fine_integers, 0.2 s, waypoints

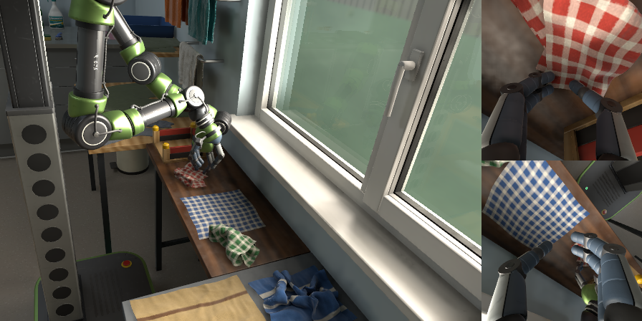R 397 -179 168, 0 0 -100, -76 64 0, 28, tips 0 -23 145, 12 22 147, -12 22 146. L 458 29 18, 0 0 -100, -74 67 0, 22, tips 0 20 146, 12 -19 147, -12 -19 147. Base. Camera -38 -1247 822, 41 77 -48, 90 -42 10
39682,-17916,16758,13248,-28480,42,2846,0,-2325,14548,1151,2237,14666,-1152,2225,14647,45845,2877,1810,12686,-28730,-6,2242,0,2020,14562,1152,-1928,14655,-1151,-1937,14687,0,0,0

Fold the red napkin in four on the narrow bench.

39674,-17907,16821,13247,-28477,37,2895,0,-2352,14554,1151,2274,14694,-1151,2267,14700,45788,2836,1364,12686,-28734,-6,2263,0,2034,14561,1151,-1879,14704,-1151,-1948,14682,92,-22,-1
